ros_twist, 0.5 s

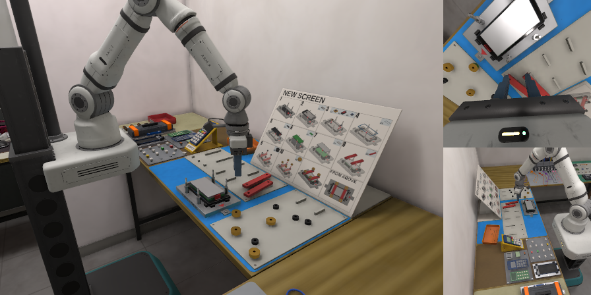R 384 -403 909, 0 0 -100, 52 85 0, 34. Base. Camera -90 -1068 1305, 49 79 -37, 84 -54 -3

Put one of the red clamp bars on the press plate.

twist: {linear: {x: 0.059, y: -0.031, z: -0.006}, angular: {x: -0.01, y: -0.01, z: 0.71}}
gripper: {position: 0.034}
cmd_vel: {linear: {x: 0.000, y: 0.000}, angular: {z: 0.000}}
